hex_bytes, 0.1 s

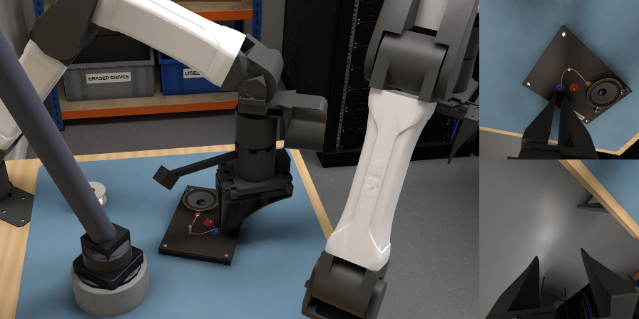R 296 532 799, -2 100 1, -86 -2 51, 75. L -9 619 716, 1 100 0, -26 0 97, 12. Camera 1508, 1 57 82, 100 -2 0

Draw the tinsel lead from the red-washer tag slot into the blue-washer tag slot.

8008008008008008000008038027DA7FA80C800CA3
